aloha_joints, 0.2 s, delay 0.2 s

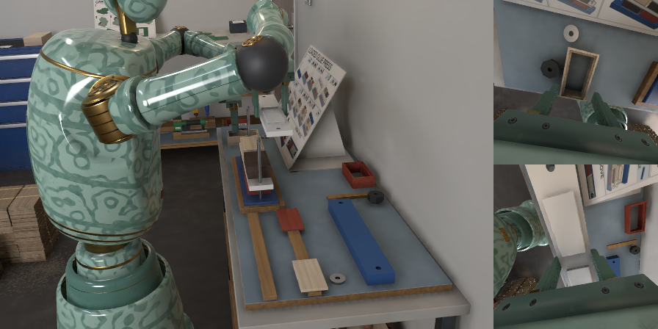R joints 124 25 -86 109 149 -117 35, 445 -66 220, 1 0 -100, 100 -2 1, 55. L joints 113 73 -102 138 121 -103 94, 382 286 74, 0 1 -100, -6 -100 -1, 63. Torso joints 199. Base. Camera 279 -1198 572, 8 92 -39, 99 -11 -5
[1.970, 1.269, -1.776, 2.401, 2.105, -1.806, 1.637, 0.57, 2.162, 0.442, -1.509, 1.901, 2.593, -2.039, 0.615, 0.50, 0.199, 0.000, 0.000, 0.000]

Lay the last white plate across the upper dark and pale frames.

[1.971, 1.269, -1.776, 2.401, 2.105, -1.807, 1.638, 0.57, 2.198, 0.338, -1.509, 1.961, 2.590, -1.952, 0.724, 0.40, 0.199, 0.000, 0.000, 0.000]
